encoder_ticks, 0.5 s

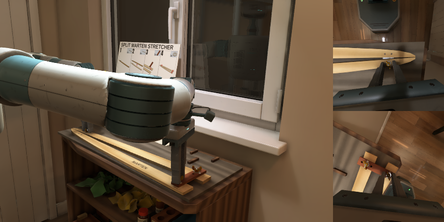R joints 74 81 -81 117 -96 85 107, 462 -487 50, 1 0 -100, -94 -33 0, 24. L joints 82 33 -90 116 -98 89 -90, 517 112 41, 0 0 -100, -12 99 0, 30. Torso joints 712. Base. Camera -118 -1000 453, 69 68 -25, 70 -71 1
2890,2968,1124,3380,958,3011,3265,24,2979,2422,1020,3373,928,3057,1029,30,712,0,0,2048

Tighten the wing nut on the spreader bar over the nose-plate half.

2907,2971,1140,3384,976,3038,3269,36,2997,2423,1032,3378,951,3071,1032,36,712,0,0,2048
